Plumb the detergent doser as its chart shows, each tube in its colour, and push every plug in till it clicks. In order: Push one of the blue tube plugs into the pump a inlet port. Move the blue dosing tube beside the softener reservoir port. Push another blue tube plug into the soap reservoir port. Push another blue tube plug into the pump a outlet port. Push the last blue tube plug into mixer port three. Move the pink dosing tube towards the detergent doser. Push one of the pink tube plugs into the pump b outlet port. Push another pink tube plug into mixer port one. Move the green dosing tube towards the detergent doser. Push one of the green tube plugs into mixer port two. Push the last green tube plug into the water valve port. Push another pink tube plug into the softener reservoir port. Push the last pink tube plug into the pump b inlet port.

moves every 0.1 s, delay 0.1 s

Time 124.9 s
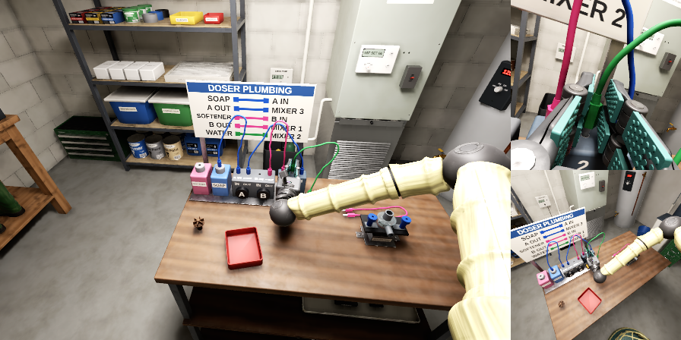C539 R536648439525496597597500475015e619585357

R500505500
hold
R500504500
hold
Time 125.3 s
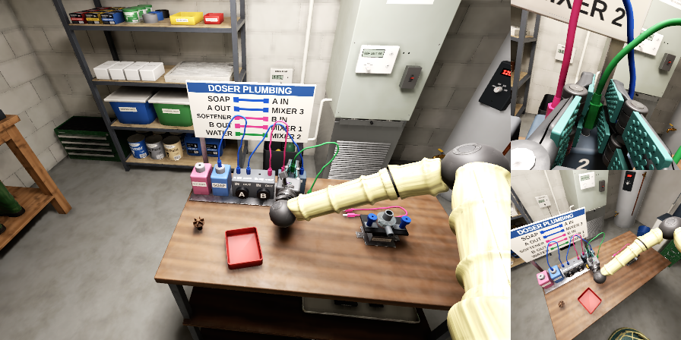C539 R536648439525495597597500475015e618585357

hold
R500509500
R500513500498500500500
R500515500497500500500
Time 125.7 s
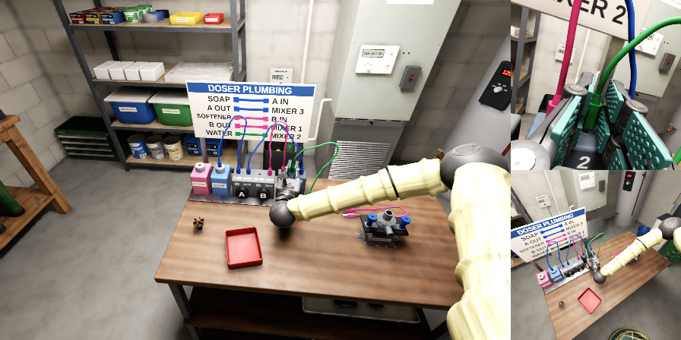C539 R536650439525495597597500475015e618586358

R500518500496500501500
R500522500495500501500
R500524500
R500522500494499501500
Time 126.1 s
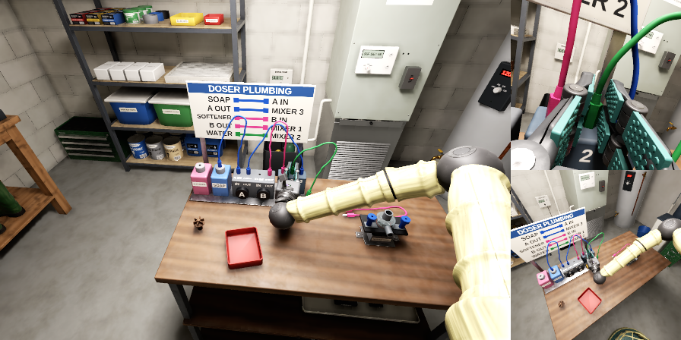C539 R536652440526495597597501474015e617588359

hold
R501516500496500500500
R500513500497500500500
R500509501498500500500
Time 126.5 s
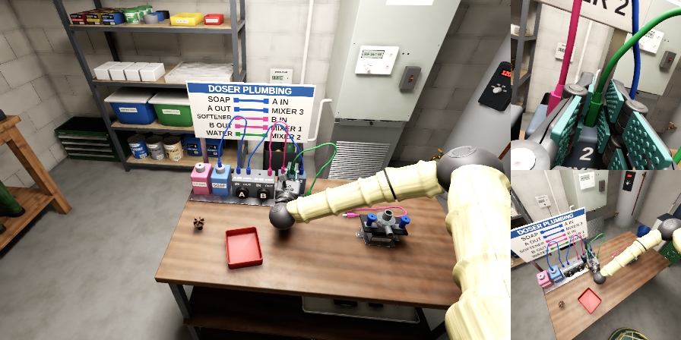C539 R536652440525495597597500475015e617587359

R500506501499500500500
R500505501
hold
hold
R500501501
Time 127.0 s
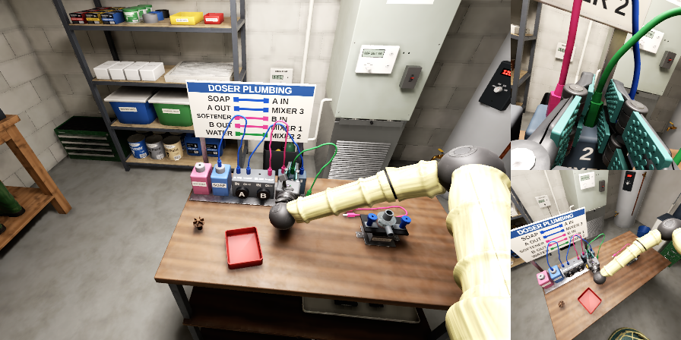C539 R536651439525495597597500475015e618587358

R500498501500500500510
R500497501500500500509
R500498500
hold
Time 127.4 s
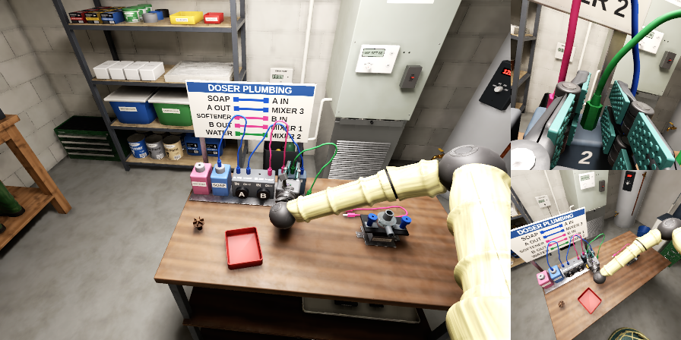C539 R536651439525495597597500475024e618587357

hold
R498500497
R498499492
R497498484499499500500
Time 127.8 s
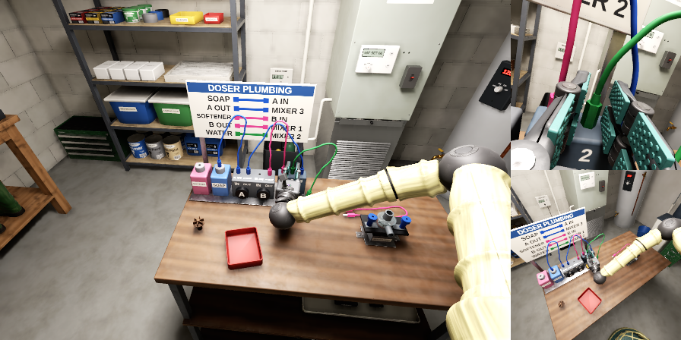C539 R536651438525496597597500475024e618587357

R496498478499498501506
R497500470498495503500
R501504464497492505515
R509509465495489507500
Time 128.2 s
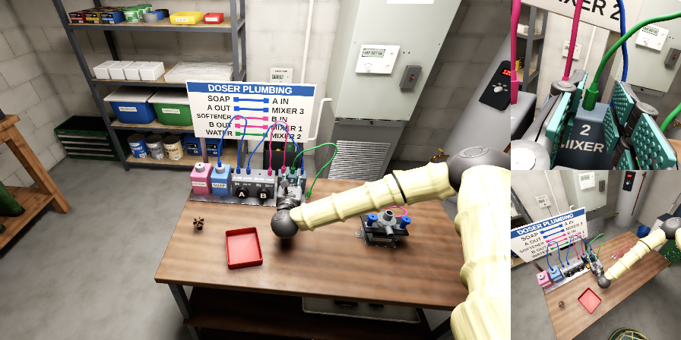C539 R535651427520499598598503480034e622586355

R516515471493487508508
R524520481492486508500
R530524491492487508500
R533524498493489507500
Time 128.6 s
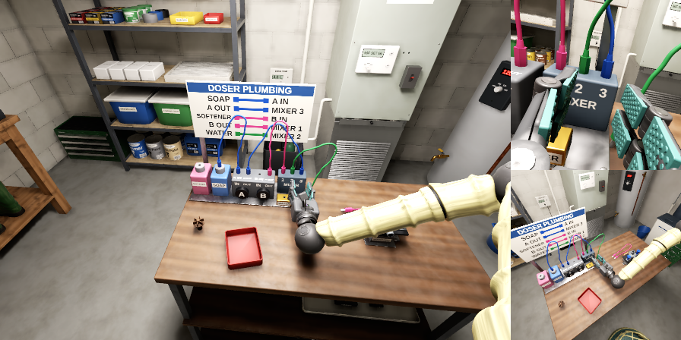C539 R543658416501511599599513498049e638585343

R530521501495491505500
R522516501497494503500
R514510501498497502500
R506505500
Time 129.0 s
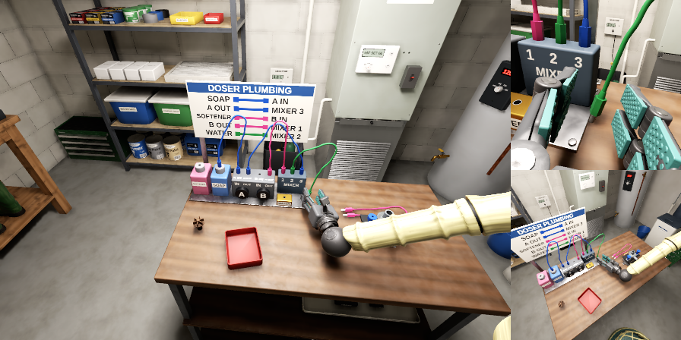C539 R554666416489516598598520508049e651584330

hold
hold
hold
R499500503499500500496
R499501506499500500486
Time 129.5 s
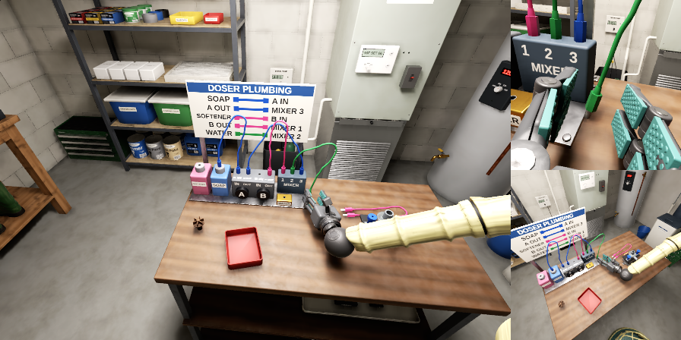C539 R555667417488518598597521508048e652584329

R499503509499501501500
R499505511498502502493
R499505513497501502500
R499504513498501501500
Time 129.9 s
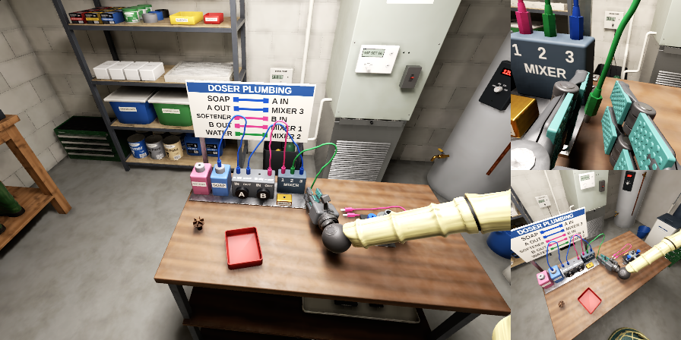C539 R555668421490520597597523506027e651584331

R498503513
R498503513
R499502511
R499501507
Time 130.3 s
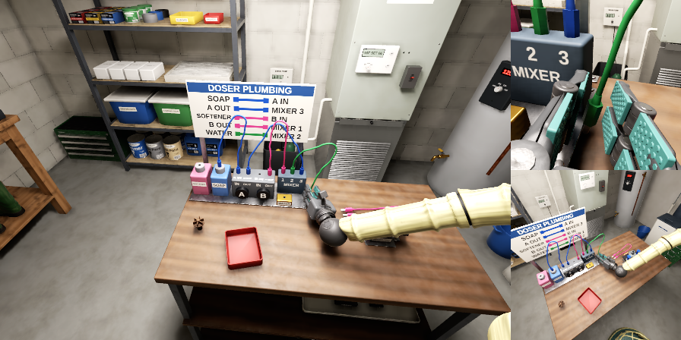C539 R555670427490521597597524505027e648584334

hold
hold
R499499500500500500473
hold
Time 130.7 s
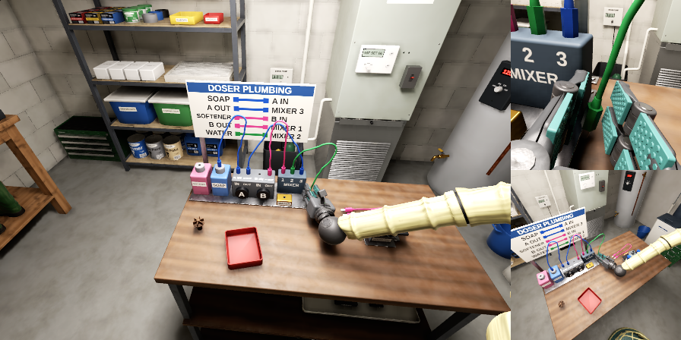C539 R555670428490521597597524505027e647585335

hold
hold
R499498498
R497491492
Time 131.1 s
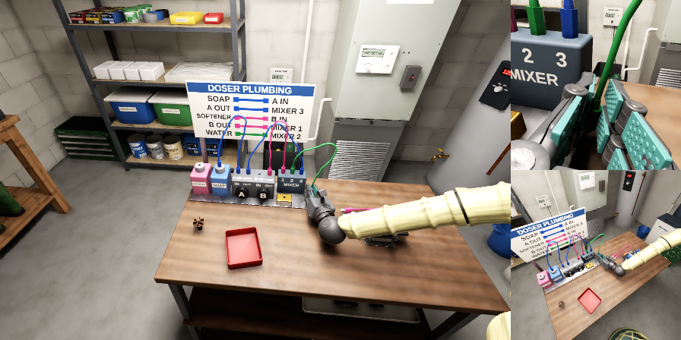C539 R555670428490521597597524505014e647584334

R496484486
R495479483
R496481484
R497488491
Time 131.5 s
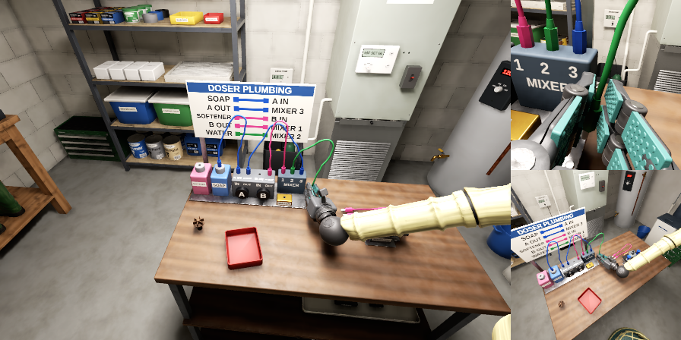C539 R553663422490521597597524505014e650582332

R498496497
hold
hold
hold
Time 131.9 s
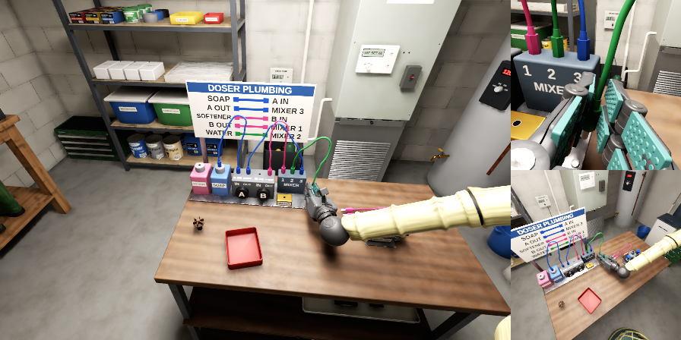C539 R552661421490521597597524505014e651581331

R495498497500500499500
R489496493500500498500
R479492488500500496500
R470489484501500494500
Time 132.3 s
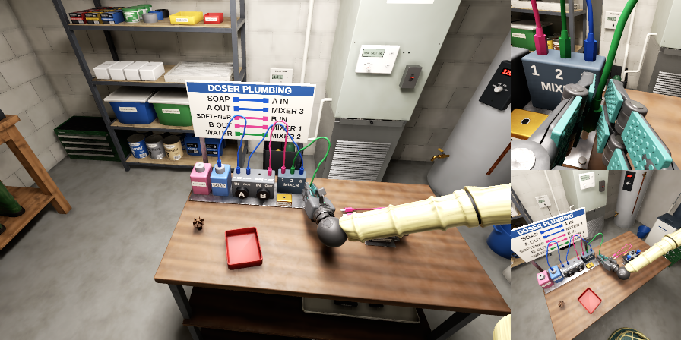C539 R549660419491521597598522505014e650581332

R463487482503500492500
R461487483504501492500
R465490492505501492500
R473495504505501492500
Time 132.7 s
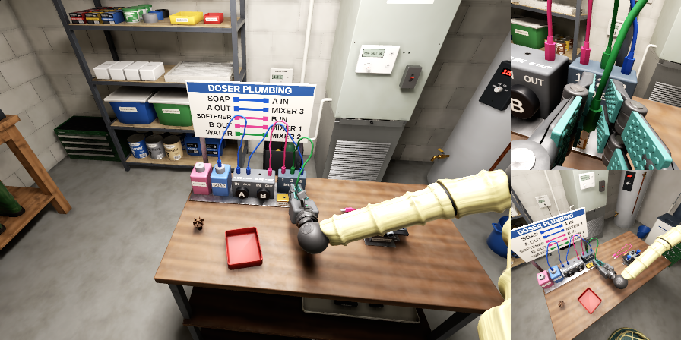C539 R534655412493518598599510505014e640580342

R484501515505500494500
R492505522504500495500
R497506519
R499504513501500499500
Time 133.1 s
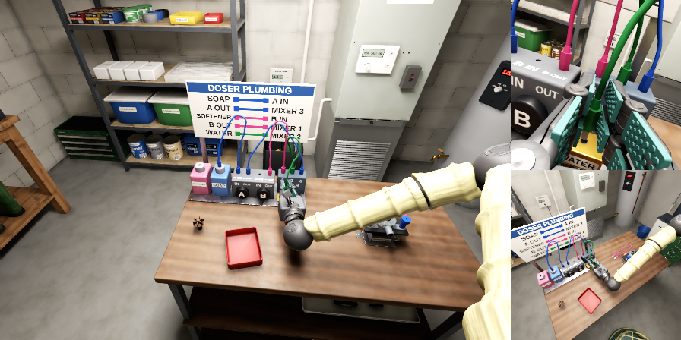C539 R528656419495512599600501505014e629581350

R499502506
R499500502
hold
hold
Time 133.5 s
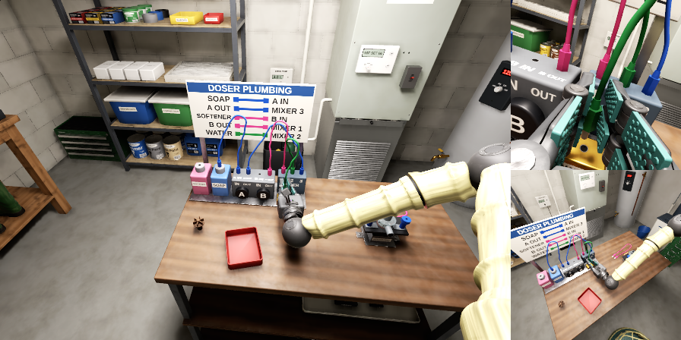C539 R528657421495511599600501505014e628582351

hold
R500500499
R500501499
R500503499
R501504499500500499500
R501504499
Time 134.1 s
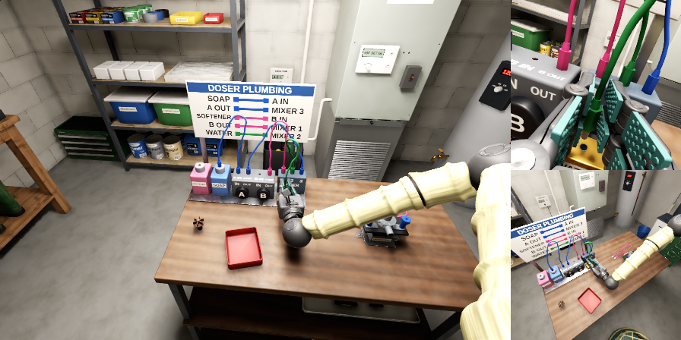C539 R528658421495511599600500505014e628582351

R500504499
R500504499499500500500
R501504499
R501504499
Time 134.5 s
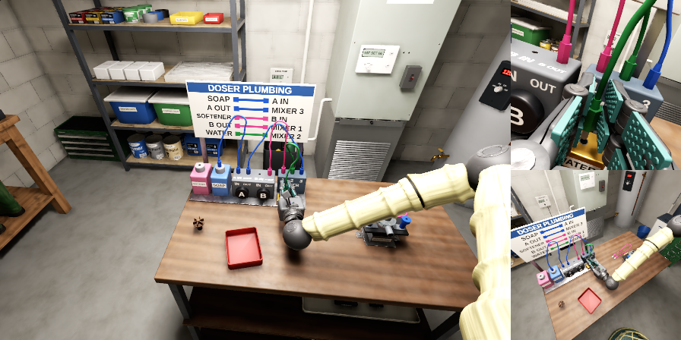C539 R528659421495512599600500505014e628583351

R500504500
R499503501
R500503502
R500503502
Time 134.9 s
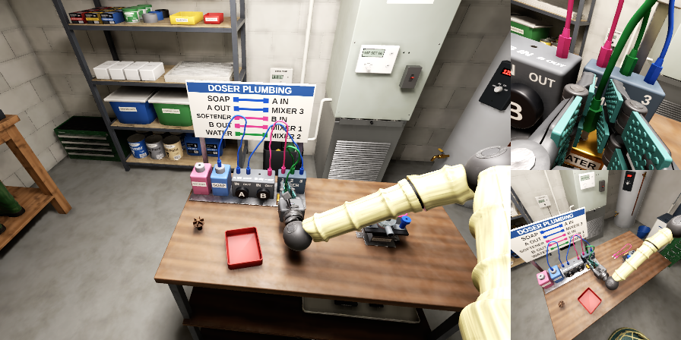C539 R529661421495512599600500505014e627583351

R500503502
R500503502
R500503502
R500500500
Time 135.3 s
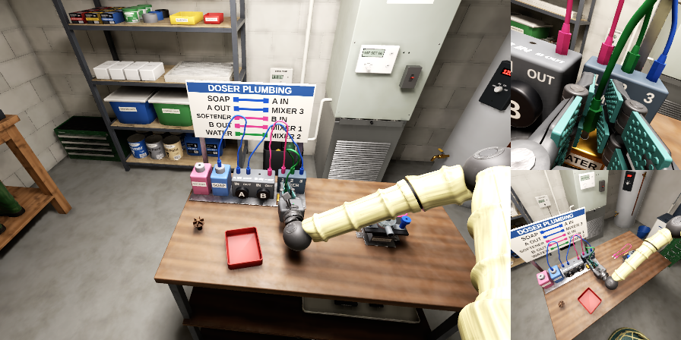C539 R529662422495512599600500505014e627584352

R500499500
hold
hold
hold
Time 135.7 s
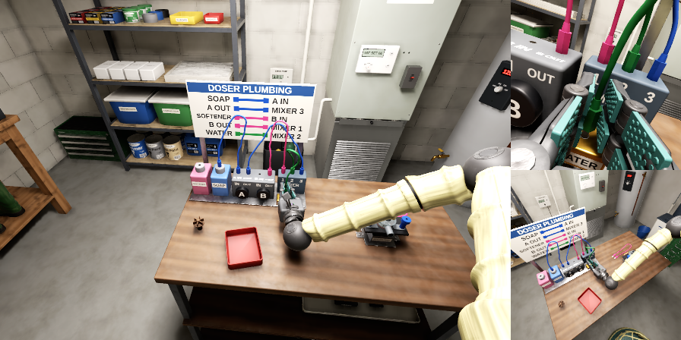C539 R529662422495512599600500505014e627584352

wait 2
R500503500
R500506500
R500506500
hold
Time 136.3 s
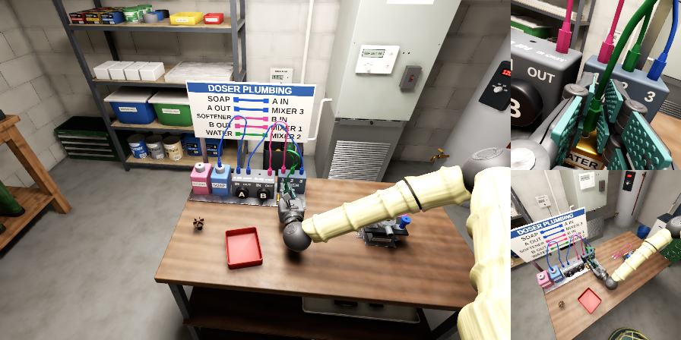C539 R529663422495511599600500505014e627585352

hold
R500509500
R500513500498500499500
R500516500497500499500
R500517500496500500500
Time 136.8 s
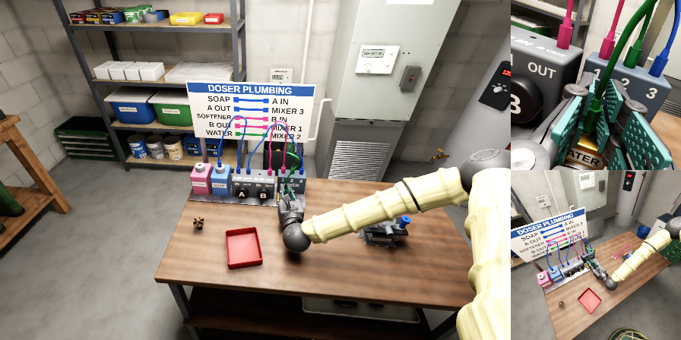C539 R529664422495511599600500505014e626586353

R500521500495500500500
R500525500494500500500
hold
hold
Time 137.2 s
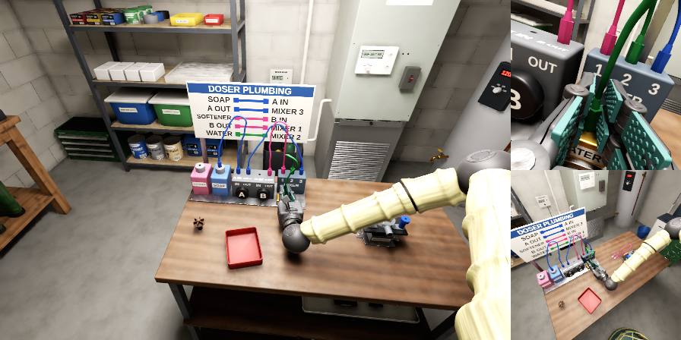C539 R529666423496512599600500504013e625587354

R500517500496500500500
R500514500497500500500
R500510500498499500500
R500506500498499500500
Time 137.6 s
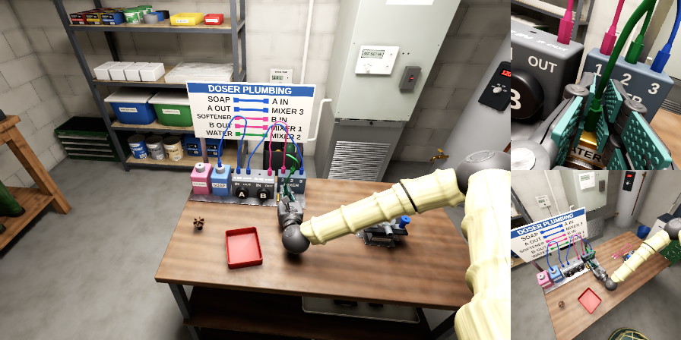C539 R529666423496511599600500504013e625587354

R500506500498500500500
hold
hold
R500501500
R500497500498500500511
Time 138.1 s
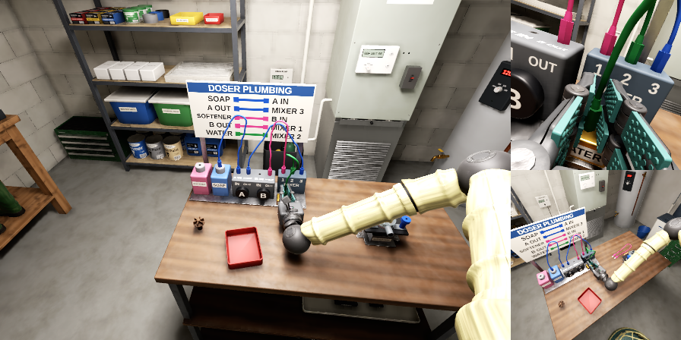C539 R529666422496511599600500505013e626587353

R500496500
hold
hold
hold
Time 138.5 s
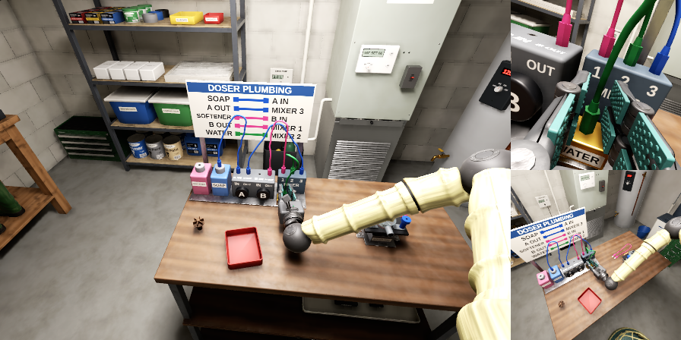C539 R529665422495512599600500505024e626586352

R499500497
R500499492
R501497485499501500500
R502495480498503500500
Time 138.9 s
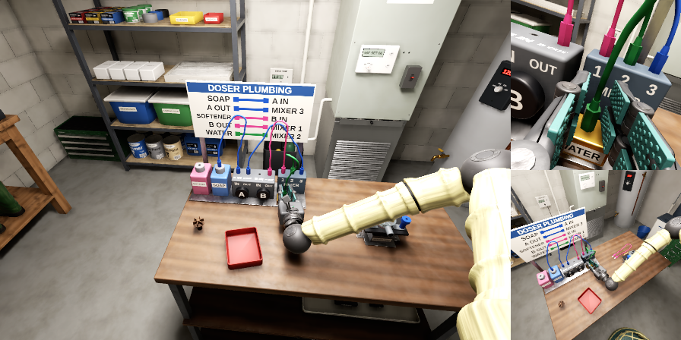C539 R529665420495513599600500505024e627585352

R504494476494507500500
R508494475489511500503
R515493477485516501500
R523493481482520503506
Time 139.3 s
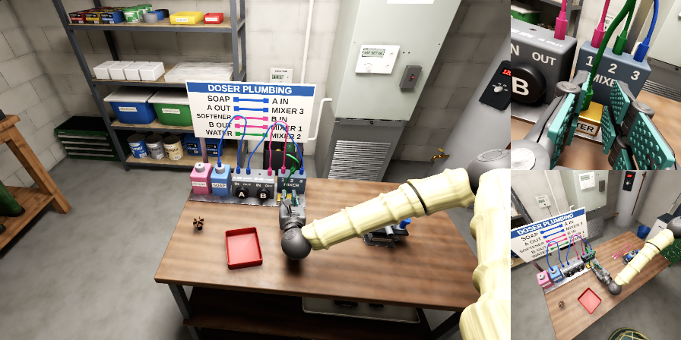C539 R531662410505522597600500495026e629584350

R530495485480523505500
R535497488479523506505
R536497490479523508500
R536496490480523509505
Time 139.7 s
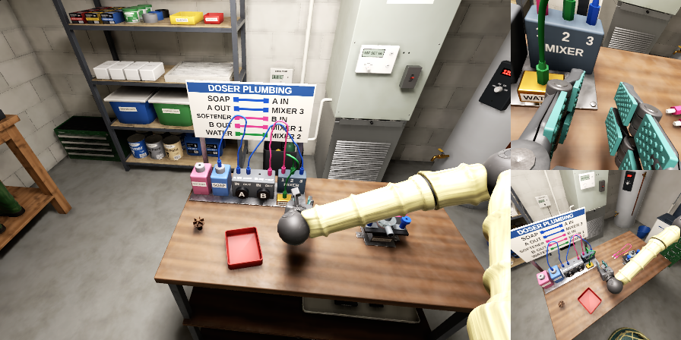C539 R546660403533553578592501460037e636580345

R536495492482523511500
R536496495483523513504
R535496500483523514500
R533496506484523515500
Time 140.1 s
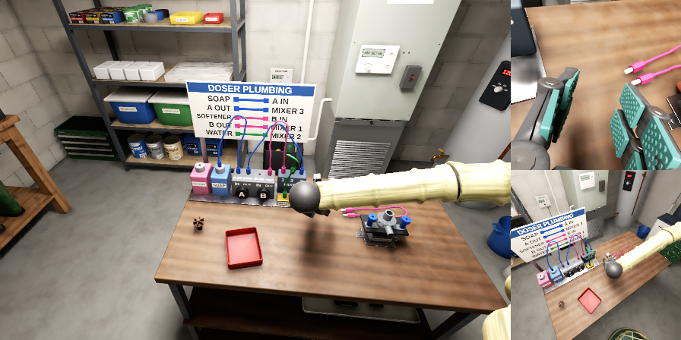C539 R559659400543574551576501435047e644578338

R532496512486523517500
R532496515488523518500
R532496515490523518500
R532496515492522519503
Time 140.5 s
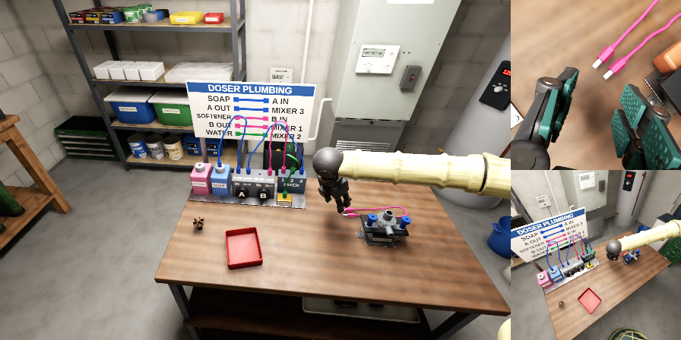C539 R574657404534592520549500413047e652577329

R531497516494521519500
R530499516495520518500
R525505513497516515500e511508483
R519509510498512511500
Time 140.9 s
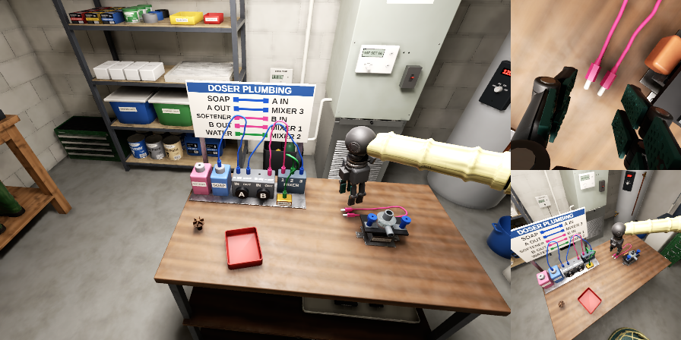C539 R587656411510600502518500402050e659578321

R511511505499507506500
R504509502
R500505500501500500500
R499501500
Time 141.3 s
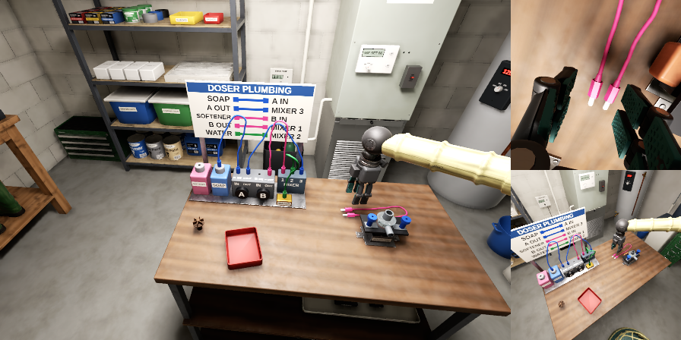C539 R593661414499600499507499400050e661580317

hold
R499500499500500500500
R500501500500500500496
R503504500
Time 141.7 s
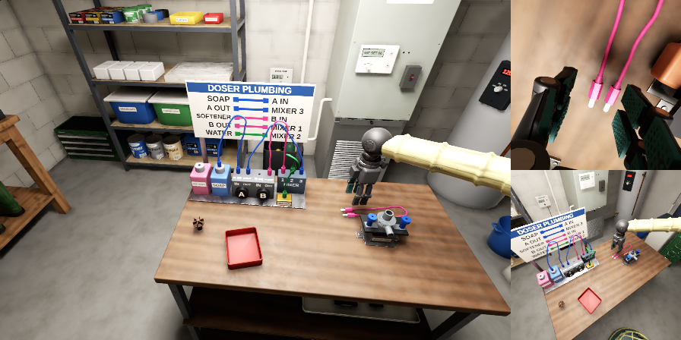C539 R593661414499600500507500400050e661580317

R507509501500500500490
R512515502
R515519503500500499495
R514519503
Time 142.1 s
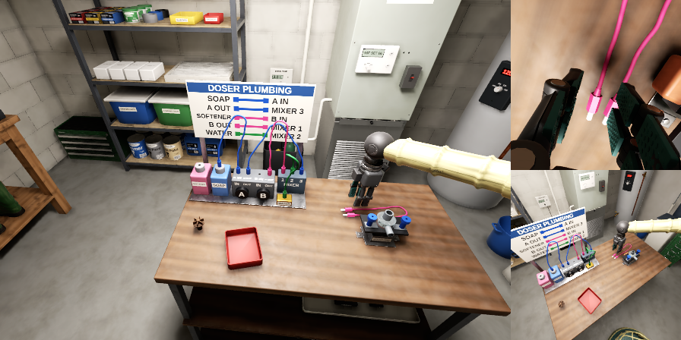C539 R597666415499600500507500400035e661581317

R509517502
R505515501
R501514499
R499511499
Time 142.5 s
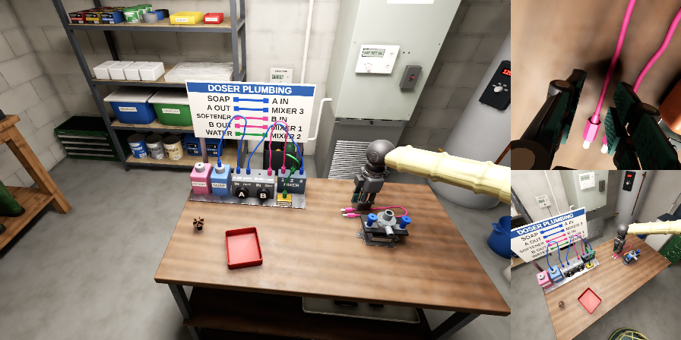C539 R601674415499600499507499400033e661583317

R499507499
R500503494
R501500489
R500498490
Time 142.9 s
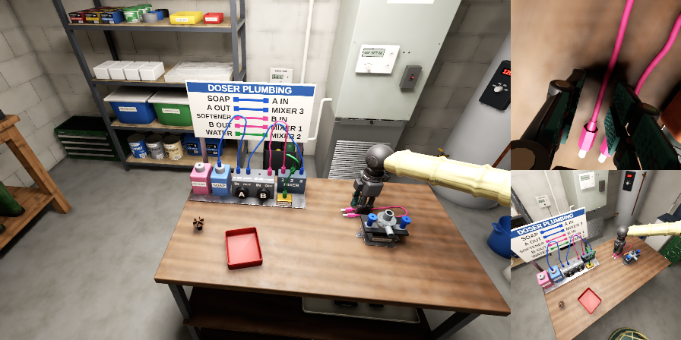C539 R601677413500600500507500400033e662584316

R499499496500499500497
R496500503
R492500507500500500500
R487499505e495504507
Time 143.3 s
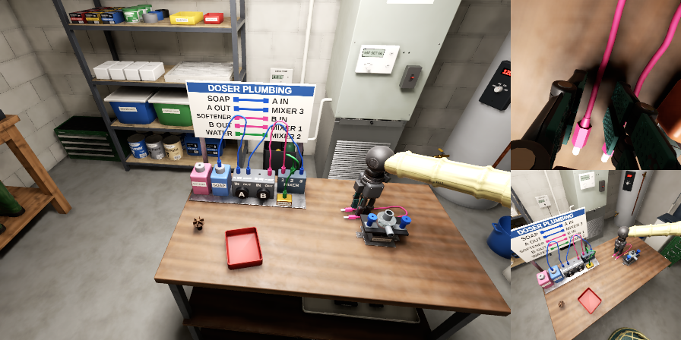C539 R600677413499600500507500400030e662584316

R485499501
R486500498
R488500497
R493500498500500500497
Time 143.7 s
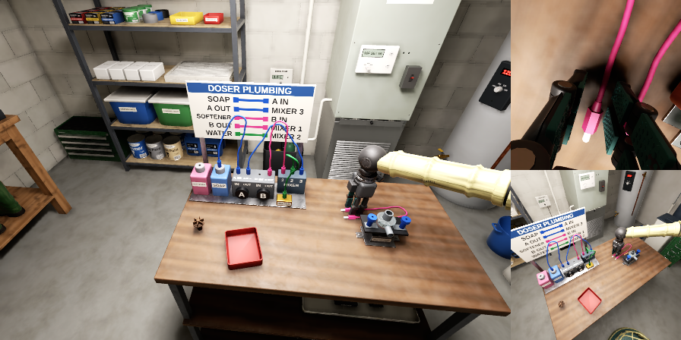C539 R595677414500600500507500400030e660585319

hold
R499499500
R499499500500500500473
hold
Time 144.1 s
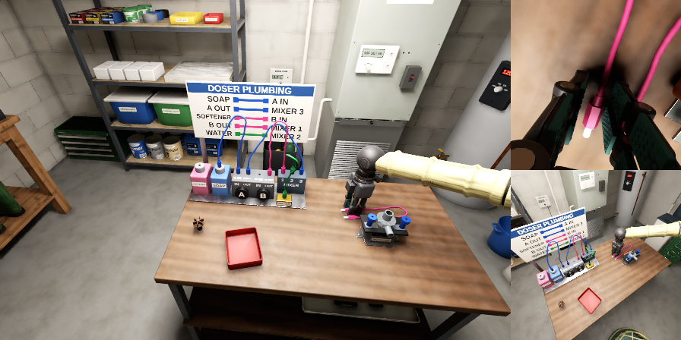C539 R594677413500600500507500400016e659585319

hold
hold
R498494500
R497485501
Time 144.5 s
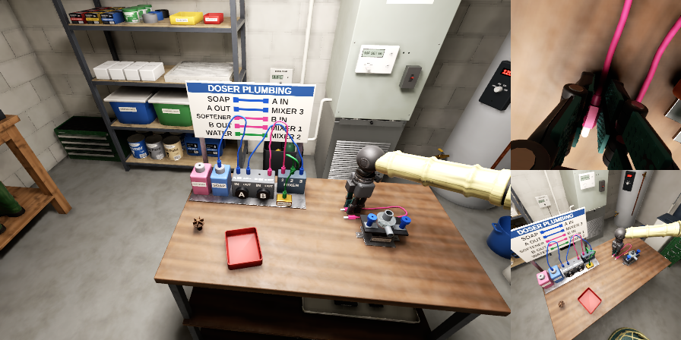C539 R594677413500600500507500400015e659585319

R496478502
R496476502
R497481502
hold
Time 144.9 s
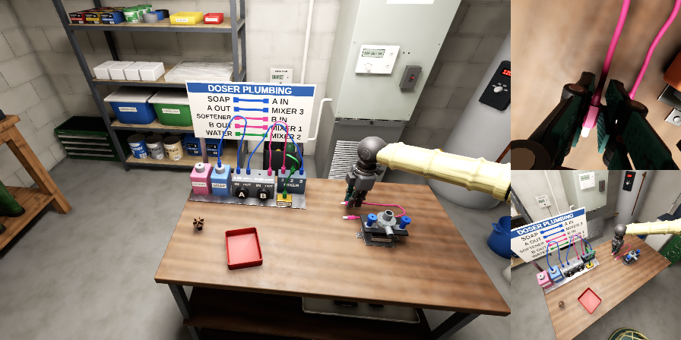C539 R592668414499600500507500400015e660582319

R500498500
hold
hold
R497492501
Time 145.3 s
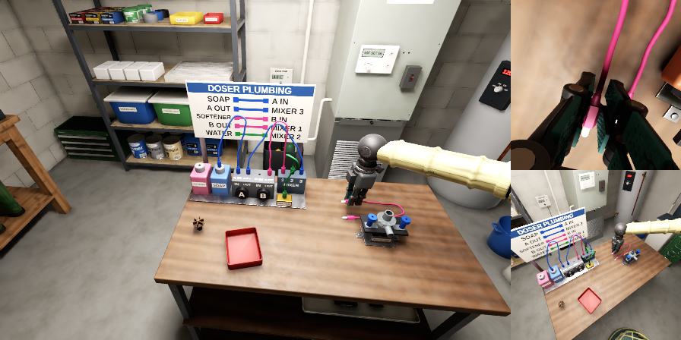C539 R592667414499600500507500400015e660582319

R494483502
R490468503500498500500
R487455504500496500500e496491505
R484443506500494499500e495489507
